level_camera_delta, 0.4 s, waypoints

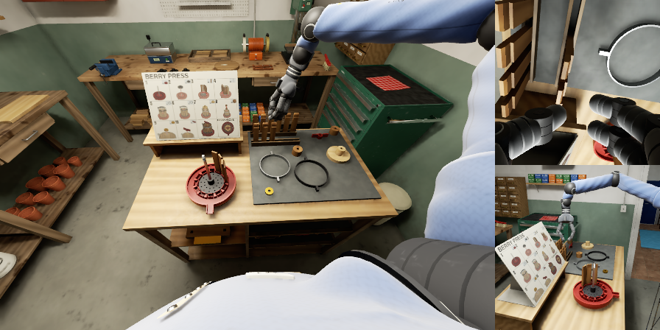R 120 454 697, -35 93 -13, 22 -5 -97, 23, tips 0 -23 176, 15 22 178, -15 22 178. Base. Head -10 50. Camera 1539, 0 77 64, 100 0 0

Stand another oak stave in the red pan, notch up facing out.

R519578517502519500499t500500500i500500500m500500500 B500500500
